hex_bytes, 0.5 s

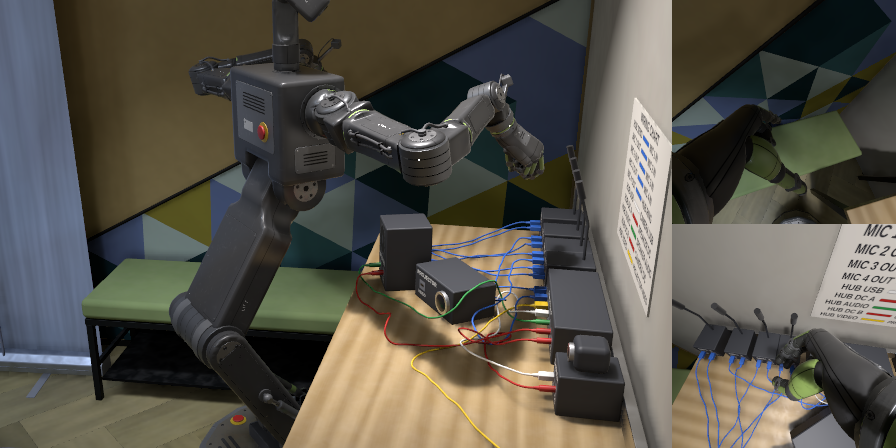R 421 505 1718, 1 84 54, 91 22 -35, 19, tips 15 30 124, 24 64 125, 6 64 125, -10 41 66, -21 39 60. L 19 503 2386, 49 83 -25, -12 -22 -97, 72, tips 15 12 123, 15 -106 124, 6 -44 74, -10 -41 66, -21 -39 60. Base. Camera 794, 0 35 94, 100 0 0

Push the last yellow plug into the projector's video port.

7FD80B801800800800CB180080080080080080080080080080080080080080080080880580580080080040580080080080080080080080080080080080080080080074C4A55AE
